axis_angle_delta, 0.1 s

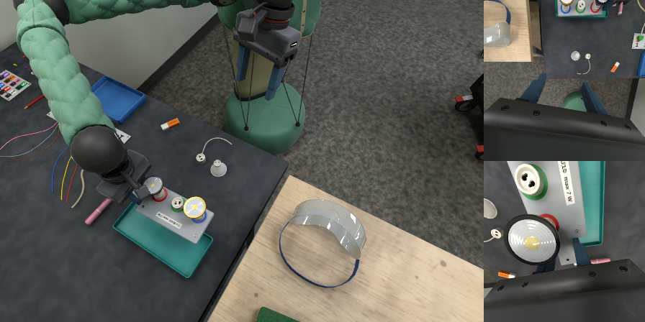R 661 -715 109, 2 3 -100, 62 -78 -1, 31. L 645 -395 336, 10 -24 -97, -92 -39 0, 68. Camera 1004 -575 725, -46 18 -87, 41 91 -2

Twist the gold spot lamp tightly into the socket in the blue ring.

right position: 1.3 -2.2 -2.8; rotation: -0.03 -0.42 -0.91 1.1; gripper: 0.0
left position: 0.0 0.0 0.0
